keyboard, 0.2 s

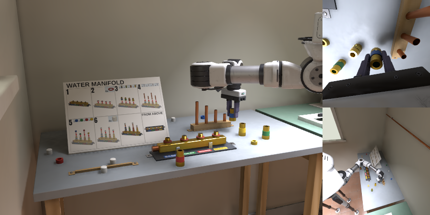R 327 390 1408, 1 100 0, -58 0 82, 30. Base. Camera 1292, 0 24 97, 100 2 0

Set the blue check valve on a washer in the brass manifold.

> a35 r5 s17 q22 x30
